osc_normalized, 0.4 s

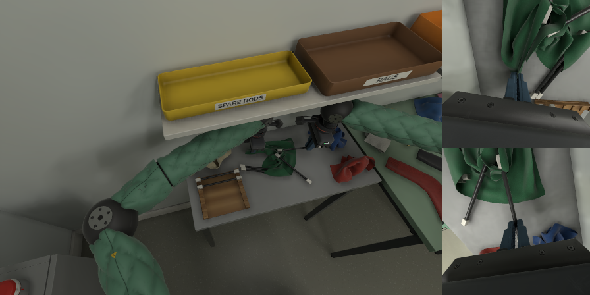R 769 -199 52, 0 7 -100, 99 -17 -1, 7. L 815 13 31, 0 -1 -100, -99 13 0, 2. Base. Camera 417 211 748, 52 -9 -85, -21 -98 -3

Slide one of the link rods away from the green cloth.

[0.000, 0.000, 0.000, 0.000, 0.000, 0.000, 0.88, 0.000, 0.000, 0.000, 0.000, 0.000, 0.000, 0.99, 0.000, 0.000, 0.000]
